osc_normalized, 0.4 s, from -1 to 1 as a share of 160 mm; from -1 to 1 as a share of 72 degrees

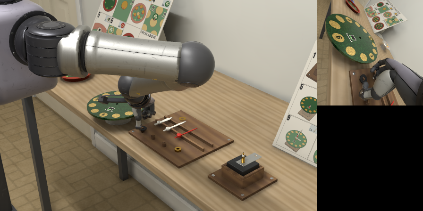R 368 -24 34, 3 2 -100, 79 61 3, 20, tips 14 17 91, 14 62 91, 5 37 62, -8 34 55. Base. Camera -325 -1058 747, 52 72 -47, 80 -60 -4

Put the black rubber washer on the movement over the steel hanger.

[0.003, -0.003, -0.045, 0.000, 0.000, 0.000, 0.51, 0.000, 0.000, 0.000, 0.000, 0.000, 0.000, 0.000, 0.000, 0.000, 0.000, 0.000, 0.000, 0.000, 0.000, 0.000]
